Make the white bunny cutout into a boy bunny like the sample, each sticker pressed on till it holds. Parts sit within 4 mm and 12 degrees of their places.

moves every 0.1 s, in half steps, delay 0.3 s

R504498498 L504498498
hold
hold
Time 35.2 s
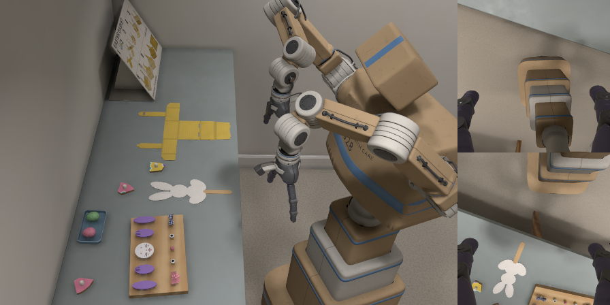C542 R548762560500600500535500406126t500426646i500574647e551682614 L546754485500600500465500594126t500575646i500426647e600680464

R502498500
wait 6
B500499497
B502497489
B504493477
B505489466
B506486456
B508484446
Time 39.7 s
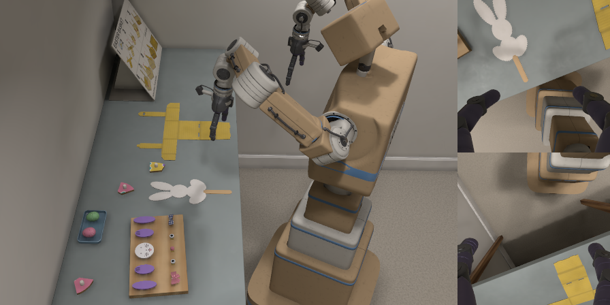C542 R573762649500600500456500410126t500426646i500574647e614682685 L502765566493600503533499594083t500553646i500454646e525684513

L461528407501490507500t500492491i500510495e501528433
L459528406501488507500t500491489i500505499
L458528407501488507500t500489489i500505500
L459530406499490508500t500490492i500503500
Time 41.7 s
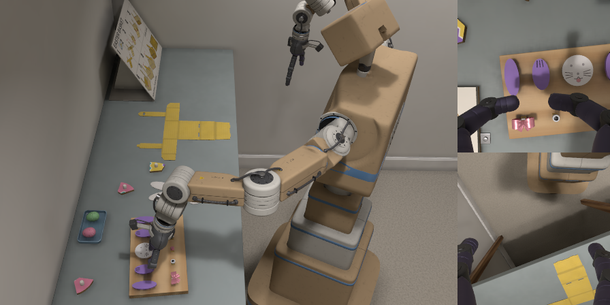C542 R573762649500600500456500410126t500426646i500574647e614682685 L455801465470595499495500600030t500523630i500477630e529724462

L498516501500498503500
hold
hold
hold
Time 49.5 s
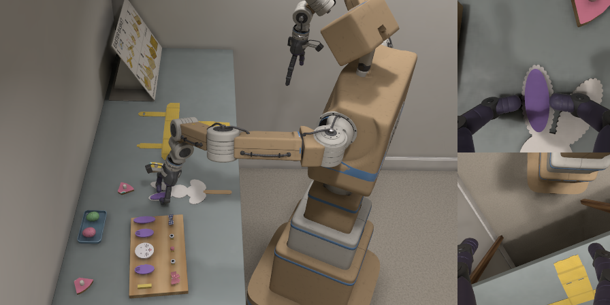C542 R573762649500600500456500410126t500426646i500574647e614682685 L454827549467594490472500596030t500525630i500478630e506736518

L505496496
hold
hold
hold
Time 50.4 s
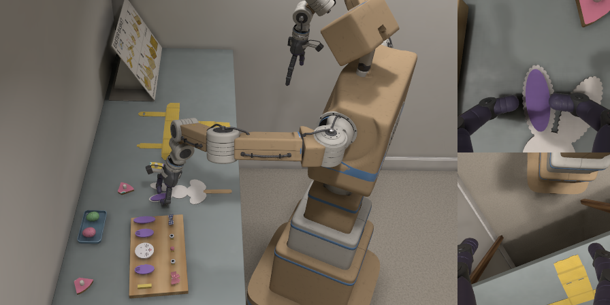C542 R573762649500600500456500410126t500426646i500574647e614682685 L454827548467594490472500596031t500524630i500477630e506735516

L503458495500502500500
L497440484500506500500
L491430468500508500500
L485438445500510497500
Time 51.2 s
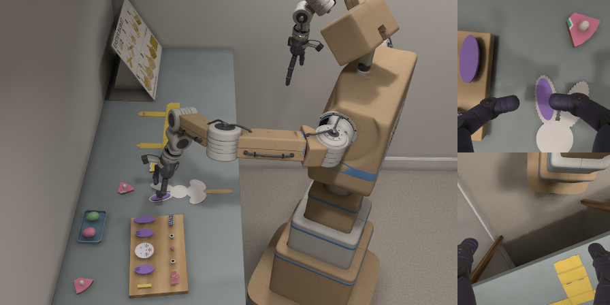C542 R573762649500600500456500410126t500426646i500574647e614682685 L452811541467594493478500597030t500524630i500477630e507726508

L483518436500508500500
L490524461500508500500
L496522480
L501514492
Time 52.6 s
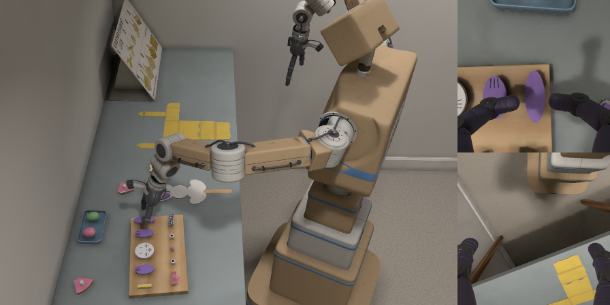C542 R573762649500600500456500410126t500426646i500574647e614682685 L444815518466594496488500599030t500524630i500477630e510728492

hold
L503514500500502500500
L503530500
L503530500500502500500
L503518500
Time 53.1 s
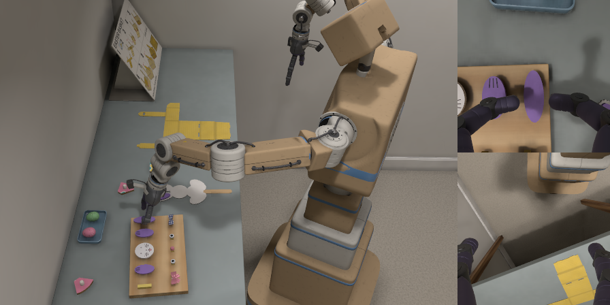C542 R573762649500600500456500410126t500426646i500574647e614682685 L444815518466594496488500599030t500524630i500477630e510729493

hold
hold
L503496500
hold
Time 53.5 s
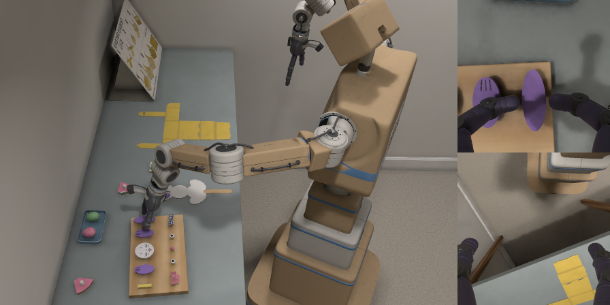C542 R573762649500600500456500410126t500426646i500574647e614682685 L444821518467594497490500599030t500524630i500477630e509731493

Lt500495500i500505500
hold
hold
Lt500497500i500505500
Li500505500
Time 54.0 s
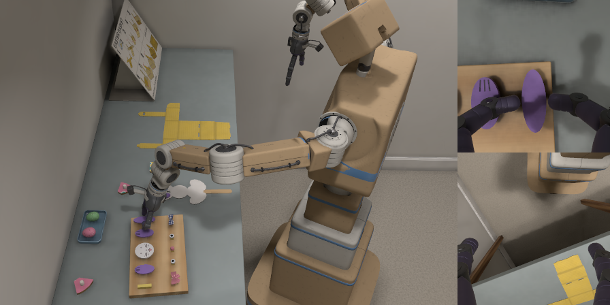C542 R573762649500600500456500410126t500426646i500574647e614682685 L444821518466594497490500599026t500522630i500479630e509732493

Lt500501499i500502499
Lt500499498i500505497
Lt500497497i500508495
hold
L504488502t500495498i500509496
L503478503
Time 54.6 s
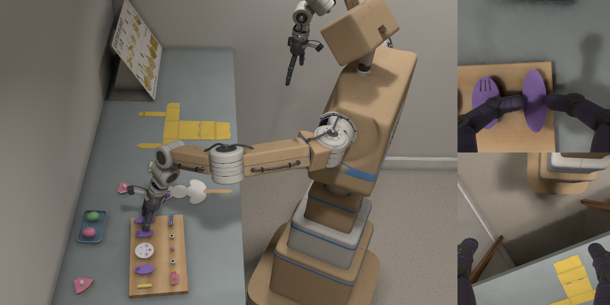C542 R573762649500600500456500410126t500426646i500574647e614682685 L444821518466594497490500599021t500520630i500483630e509732493

L504466505500502500500t500494498
L506458513500506500500
L511452535500510500500e499468514
L516450560500514500500e495466528
L520462580497514500500e492478541
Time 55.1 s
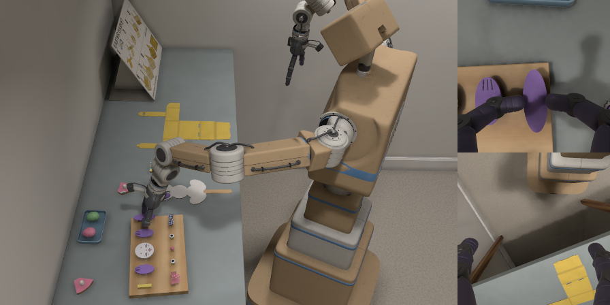C542 R573762649500600500456500410126t500426646i500574647e614682685 L444817518466594497490500600021t500520630i500483630e510730493

L522478594498516501500
L523492596500516500500
L523498596500516500500
L522512594500516500500
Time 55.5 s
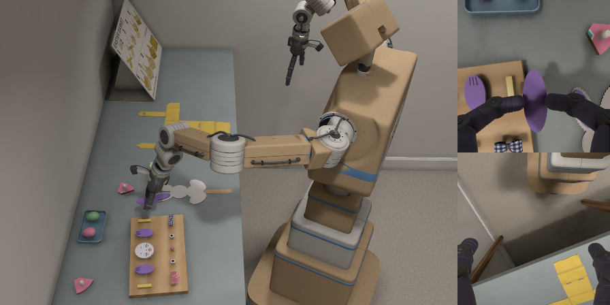C542 R573762649500600500456500410126t500426646i500574647e614682685 L447809530466594500499500600021t500520630i500483630e509723497

L523526588500516500500
L517540567502514499500
L513550544500514500500
L508548522501512502500
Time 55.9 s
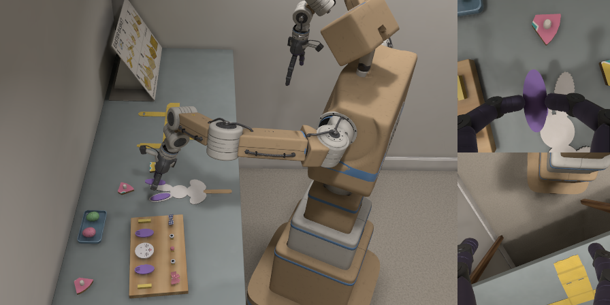C542 R573762649500600500456500410126t500426646i500574647e614682685 L451809551466594503511501599021t500520631i500483630e507724509

L504532507501508502500
L503516500
hold
hold
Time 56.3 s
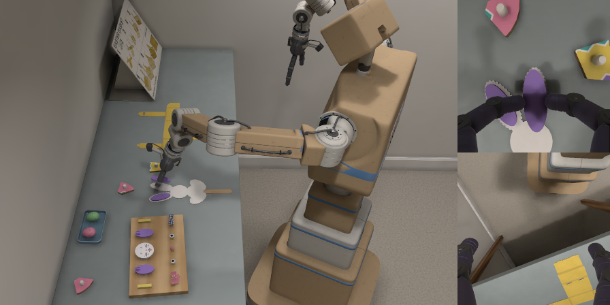C542 R573762649500600500456500410126t500426646i500574647e614682685 L453819561467594507521501598021t500520631i500483630e506730517

hold
hold
L502496499
L500496497
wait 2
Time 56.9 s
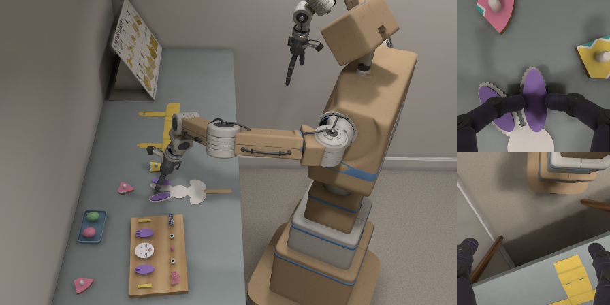C542 R573762649500600500456500410126t500426646i500574647e614682685 L454822562467594507523500597021t500520631i500483630e506731517

hold
L503512497500504500500
L505528496500506500500
L503528497
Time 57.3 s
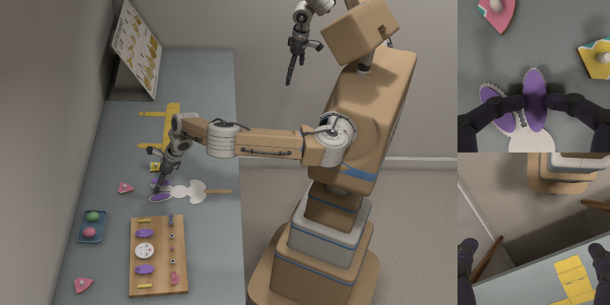C542 R573762649500600500456500410126t500426646i500574647e614682685 L453822561467594507523500597021t500520631i500483630e506731517

L503518500
L503508500
hold
hold
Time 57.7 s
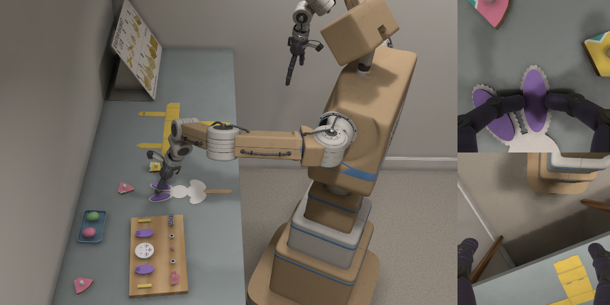C542 R573762649500600500456500410126t500426646i500574647e614682685 L453827561467594508525500597021t500520630i500483630e506734517

hold
L503502497t500497499i500505499
L503500497t500500501i500501500
L504498499t500502500i500498500
Lt500505500i500495500
L504496502t500505500i500495500
L504496505t500503500
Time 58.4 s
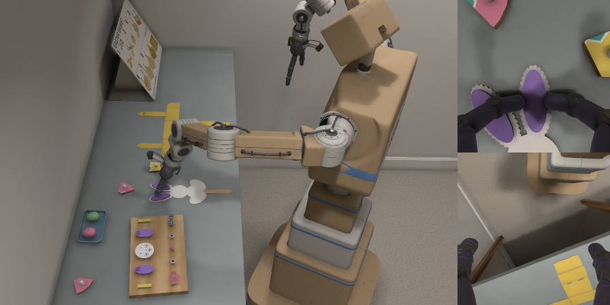C542 R573762649500600500456500410126t500426646i500574647e614682685 L453827561467594508525500597021t500520630i500483630e506735518

L504496505i500497500
L504496505
L504496505
L504496505
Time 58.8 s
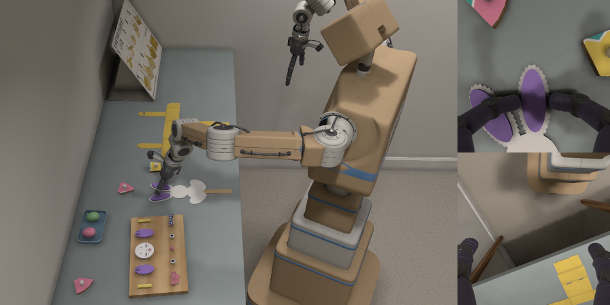C542 R573762649500600500456500410126t500426646i500574647e614682685 L454827562467594508525500597030t500525630i500478630e506735518

hold
hold
hold
L504496502
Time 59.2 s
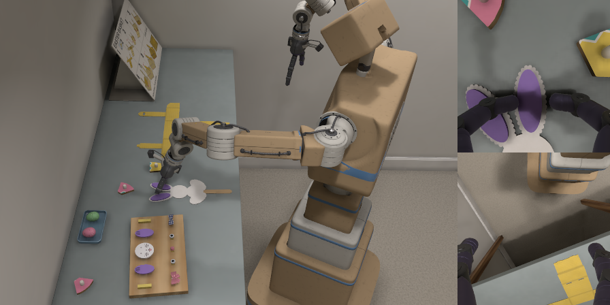C542 R573762649500600500456500410126t500426646i500574647e614682685 L454827563467594508525500597032t500525630i500476631e507735519

L504496505
hold
L503496500
hold
hold
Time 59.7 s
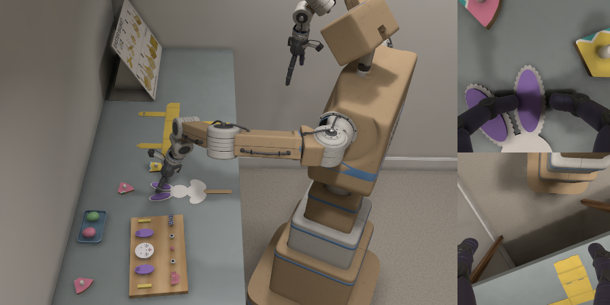C542 R573762649500600500456500410126t500426646i500574647e614682685 L454827564467594508525500597032t500525630i500476631e507735519

L502494496501502502500i500499500
L502492493
L500488494
L500482497
L503468497500496500500
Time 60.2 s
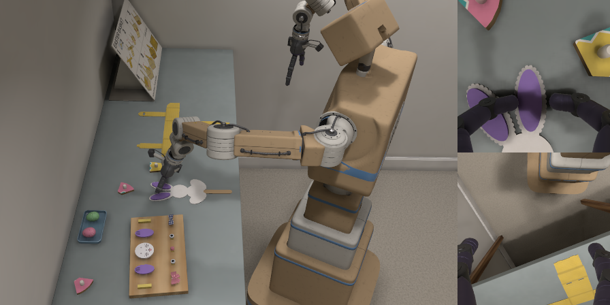C542 R573762649500600500456500410126t500426646i500574647e614682685 L454827563467594509526500597032t500525630i500476631e507735519

L502454493500494500500
L499436477500490500500
L497426456500488500500
L494438431500486500500
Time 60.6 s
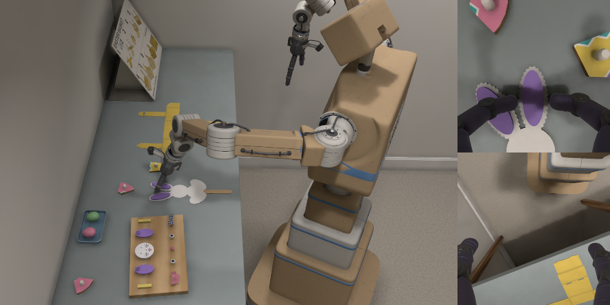C542 R573762649500600500456500410126t500426646i500574647e614682685 L454822562466594509524500597033t500525630i500475631e506732517

L492460413499486498500
L488480403499486498500
L488492400500486500500
L488496400500484500500
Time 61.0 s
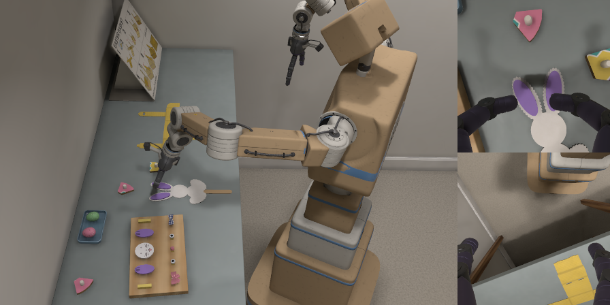C542 R573762649500600500456500410126t500426646i500574647e614682685 L452809551465594506516500599033t500525630i500475631e507724509

L488496400500484500500
L490498398500486500500
L491504400500486500500
L490510411500486500500
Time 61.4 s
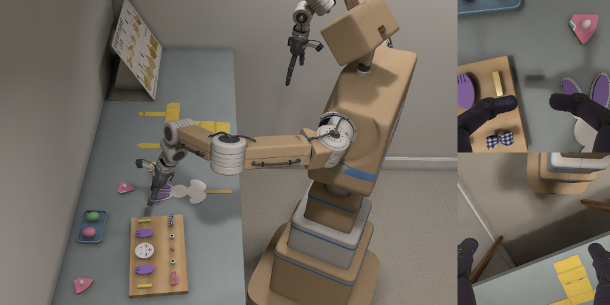C542 R573762649500600500456500410126t500426646i500574647e614682685 L449808530466594502505499600033t500525630i500475631e510724494

L492518428498486501500
L495522454498488501500
L501522476498492501500
L502514490
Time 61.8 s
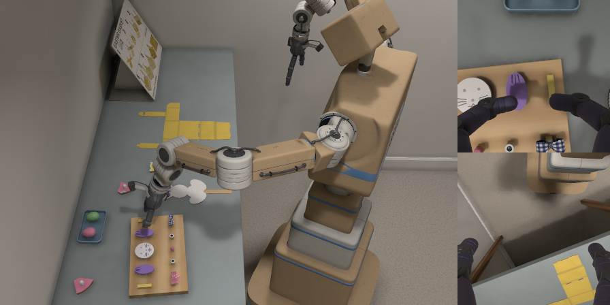C542 R573762649500600500456500410126t500426646i500574647e614682685 L446810509466594499494499600033t500525630i500475631e514725483

hold
L503496500500500500500
hold
L503496503
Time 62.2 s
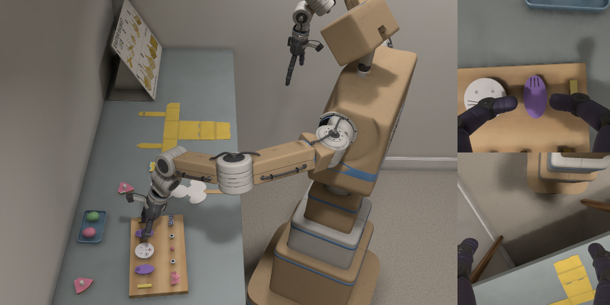C542 R573762649500600500456500410126t500426646i500574647e614682685 L446814504465594497490500599033t500525630i500475631e514728482

hold
hold
L504496502
hold
L503496503
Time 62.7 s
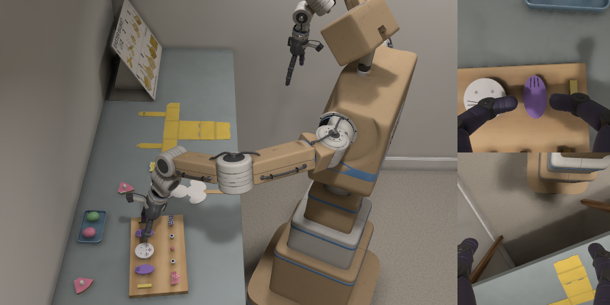C542 R573762649500600500456500410126t500426646i500574647e614682685 L446814504466594497490499599033t500525630i500475631e514728482

hold
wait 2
L504514499
L504530499499502498500
L503528500
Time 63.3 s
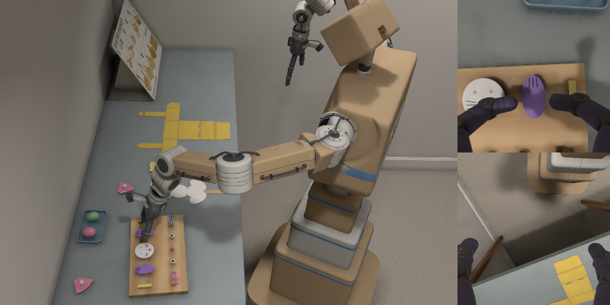C542 R573762649500600500456500410126t500426646i500574647e614682685 L446814505465594497490499599033t500525630i500475631e514728482

L503518500
L504506502
L504500502
hold
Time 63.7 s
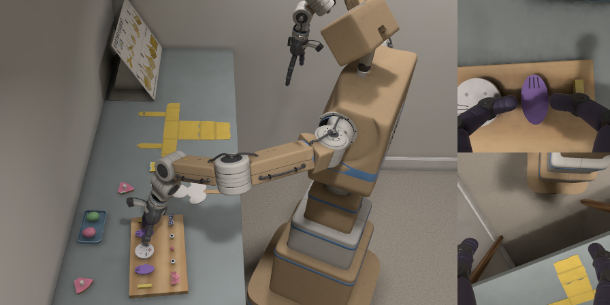C542 R573762649500600500456500410126t500426646i500574647e614682685 L446820504466594497490500600033t500525630i500475631e513730483

hold
L503496500t500495500i500505500
hold
Li500505500
Lt500502500i500505500
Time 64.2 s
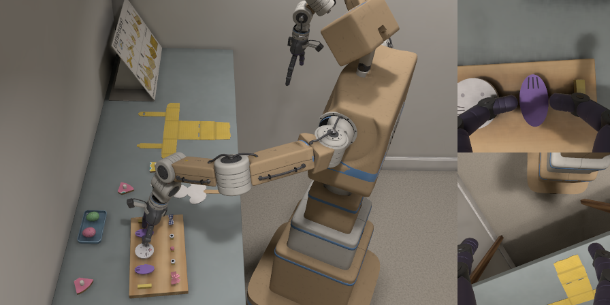C542 R573762649500600500456500410126t500426646i500574647e614682685 L446821505466594497490500600032t500524630i500475631e513731483

Lt500501499i500502499
Lt500499499i500504498
Lt500496498i500507497
Lt500495498i500507497
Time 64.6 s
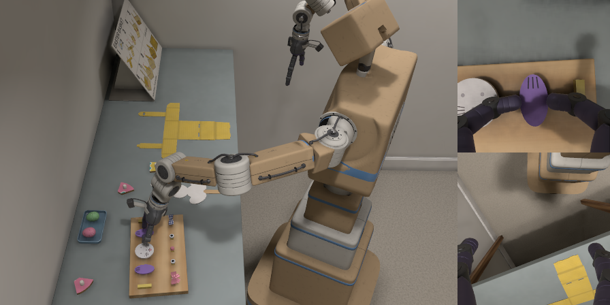C542 R573762649500600500456500410126t500426646i500574647e614682685 L446821504466594497490500600026t500522630i500480631e513731483

Lt500494498i500509496e496494508
L501488502
L503478503
L507466505500504500500
L512454511500510500500
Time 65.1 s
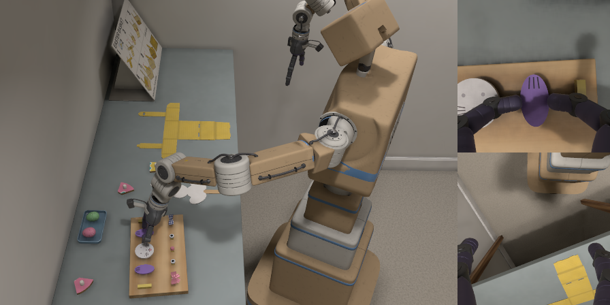C542 R573762649500600500456500410126t500426646i500574647e614682685 L446821504466594497490500600025t500522630i500480631e513731484

L527446535500518500500
L542448559500524500500
L553466575500526500500
L560482586500528500500
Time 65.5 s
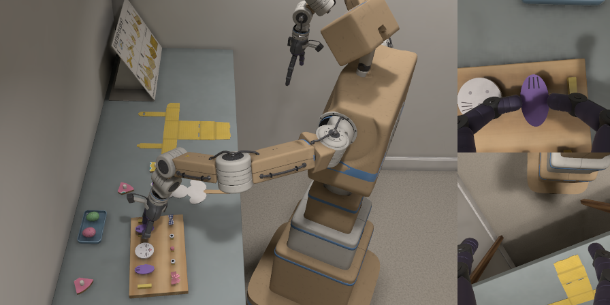C542 R573762649500600500456500410126t500426646i500574647e614682685 L447815506466594498494500600025t500522630i500480631e514727482

L561492587500528500500
L564496590500528500500
L562496589500528500500
L562496589502528499500e485486539
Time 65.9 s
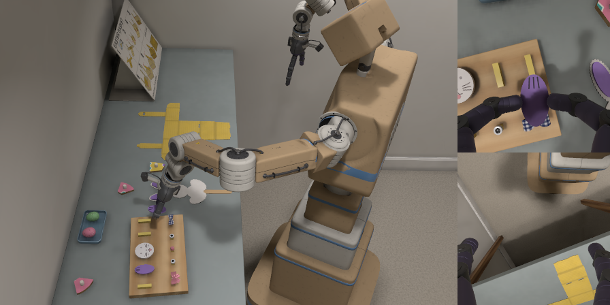C542 R573762649500600500456500410126t500426646i500574647e614682685 L456808521466594504513500599025t500522630i500480631e515723480

L561498587502528499500e484490545
L561500587500528497500e483494548
L561508587499528498500
L559522581500528500500
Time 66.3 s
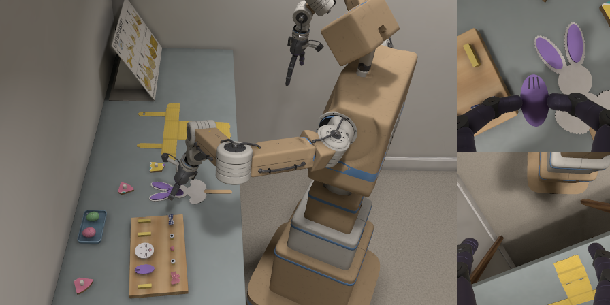C542 R573762649500600500456500410126t500426646i500574647e614682685 L469808540467594511533500594025t500522630i500480631e513722486

L546540563502526499500
L533554545502526499500
L517550523501520502500
L506536508501514502500
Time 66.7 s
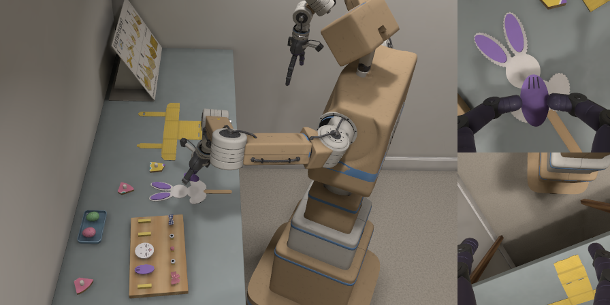C542 R573762649500600500456500410126t500426646i500574647e614682685 L483812560471594518554501584025t500522630i500480631e508723500

L504518502
hold
hold
L502496499
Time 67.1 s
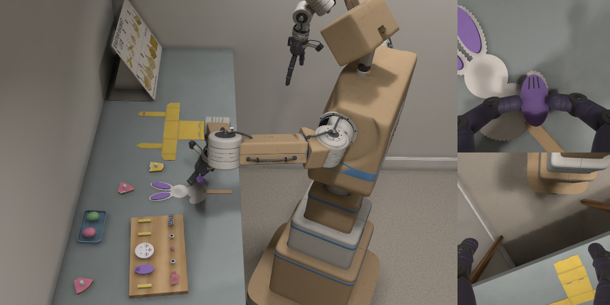C542 R573762649500600500456500410126t500426646i500574647e614682685 L486822565474594522565500576025t500522630i500480631e507729502

hold
hold
hold
L500498497500502500500
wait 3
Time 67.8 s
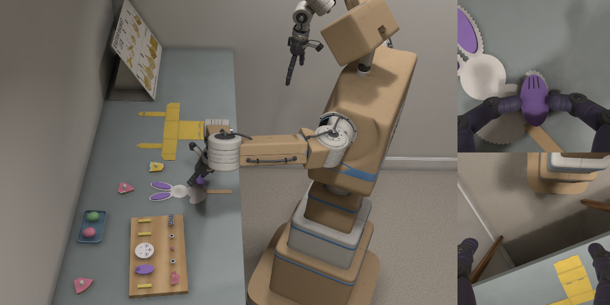C542 R573762649500600500456500410126t500426646i500574647e614682685 L486822565474594522565500576025t500522630i500480631e507729502

L503512500500502500500
L503528500500504500500
L503528500
L502518499
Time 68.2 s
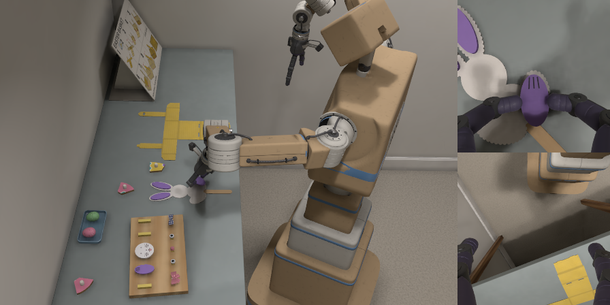C542 R573762649500600500456500410126t500426646i500574647e614682685 L486822565474594522565500576025t500522630i500480631e507729502

hold
L503504497
hold
Lt500494497i500508497
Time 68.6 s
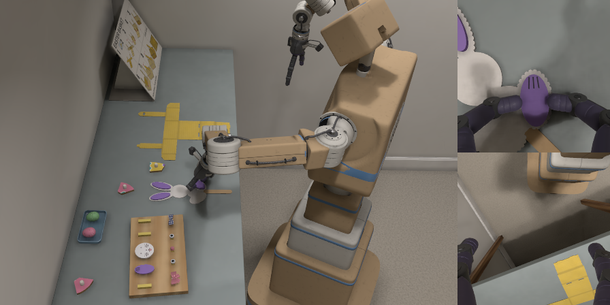C542 R573762649500600500456500410126t500426646i500574647e614682685 L486827565474594523567500574025t500522630i500480630e507732502

Lt500495498i500506498
L503502497t500498499i500502499
L504500499t500501500i500499500
L504498499t500504500i500497500
L504494499t500506501i500495501
L504494502
L505494503t500502500i500496500
